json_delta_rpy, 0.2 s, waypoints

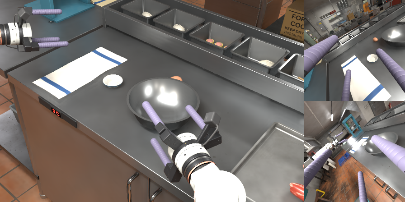R 529 -218 238, 46 89 -7, 88 -44 16, 116. L 653 315 219, 90 -40 -16, -43 -89 -18, 111. Camera 29 -589 799, 60 49 -63, 65 -76 2

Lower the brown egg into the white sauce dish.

{"right": {"position": {"x": -1.0, "y": -0.2, "z": 0.6}, "rotation": {"roll": 0.0, "pitch": -0.1, "yaw": 0.0}}, "left": {"position": {"x": 27.2, "y": -16.4, "z": -10.0}, "rotation": {"roll": 3.5, "pitch": 1.1, "yaw": -3.5}, "grip": 0.84}}
